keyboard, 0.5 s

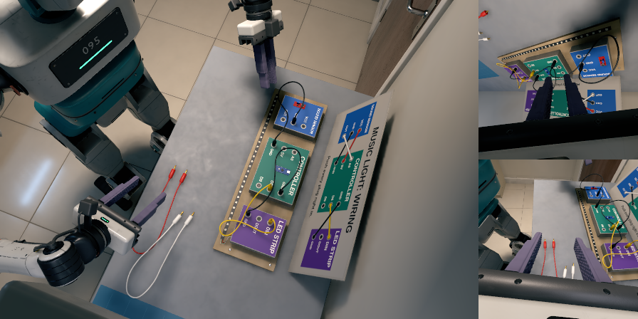R -196 845 240, 39 62 68, 86 3 -51, 64. L 93 875 552, 19 79 -59, 62 37 69, 23. Camera 1071, 2 94 35, 100 -2 0

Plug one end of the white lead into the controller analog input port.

R> d51 f115 s31 k6 e1 j2 x43 L> d24 r43 w77 k3 q7 j29
